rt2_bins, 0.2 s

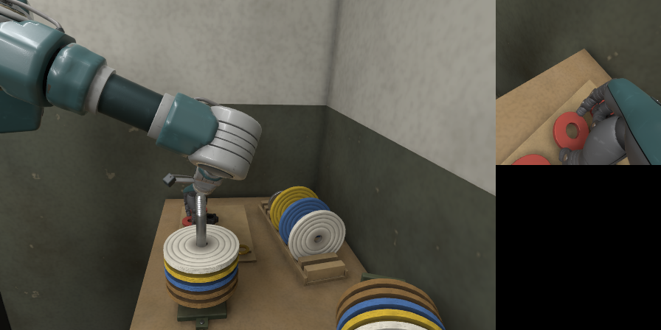R 424 85 27, -6 1 -100, 9 100 0, 31, tips 15 15 125, 15 78 125, 7 44 66, -10 41 58, -22 41 52. Base. Camera 135 -718 527, 48 80 -36, 86 -50 4

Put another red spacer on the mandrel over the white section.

0 127 127 142 128 128 129 211 128 128 128 128 128 128 128 128 127 128 129 127 128 128 128 128 128 128
